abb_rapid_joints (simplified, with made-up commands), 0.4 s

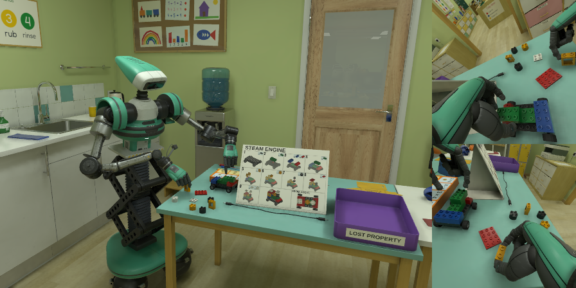R joints 20 35 -42 124 16 -63 67, 437 -23 49, 1 47 -88, 100 -4 0, 15, tips 15 26 124, 16 67 125, 6 45 62, -10 43 56, -22 42 51. L joints 46 40 -32 96 68 -73 -20, 550 164 112, -4 -4 -100, -64 77 0, 32, tips 15 -14 125, 15 -79 125, 6 -43 75, -10 -41 66, -21 -39 59. Torso joints 220. Base. Camera 1620 -1143 655, -64 73 -23, 75 66 1
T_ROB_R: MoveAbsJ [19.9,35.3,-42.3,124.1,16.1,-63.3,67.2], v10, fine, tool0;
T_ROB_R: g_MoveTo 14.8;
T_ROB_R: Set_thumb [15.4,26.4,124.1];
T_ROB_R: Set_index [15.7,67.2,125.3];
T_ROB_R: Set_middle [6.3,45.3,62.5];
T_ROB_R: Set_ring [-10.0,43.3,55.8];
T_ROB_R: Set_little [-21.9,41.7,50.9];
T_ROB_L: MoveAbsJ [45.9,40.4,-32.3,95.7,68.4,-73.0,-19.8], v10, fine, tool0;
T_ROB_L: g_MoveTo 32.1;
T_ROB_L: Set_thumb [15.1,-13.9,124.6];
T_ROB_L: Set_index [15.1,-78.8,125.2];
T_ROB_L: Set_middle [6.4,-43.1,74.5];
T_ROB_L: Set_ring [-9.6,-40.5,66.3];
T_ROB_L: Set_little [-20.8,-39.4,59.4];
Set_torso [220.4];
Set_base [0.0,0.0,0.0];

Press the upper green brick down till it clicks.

T_ROB_R: MoveAbsJ [19.8,35.5,-42.1,124.3,16.2,-63.3,67.3], v10, fine, tool0;
T_ROB_R: g_MoveTo 0.0;
T_ROB_R: Set_thumb [16.9,45.6,119.0];
T_ROB_R: Set_index [18.2,47.5,119.4];
T_ROB_R: Set_middle [6.3,44.4,63.0];
T_ROB_R: Set_ring [-10.1,43.6,55.6];
T_ROB_R: Set_little [-21.5,41.7,50.9];
T_ROB_L: MoveAbsJ [53.6,35.1,-34.3,80.0,78.5,-80.5,-43.9], v200, fine, tool0;
T_ROB_L: Set_thumb [15.3,-14.5,124.7];
T_ROB_L: Set_index [15.1,-79.0,125.2];
T_ROB_L: Set_middle [6.4,-43.2,74.8];
T_ROB_L: Set_ring [-9.7,-40.6,66.6];
T_ROB_L: Set_little [-21.3,-39.3,59.1];
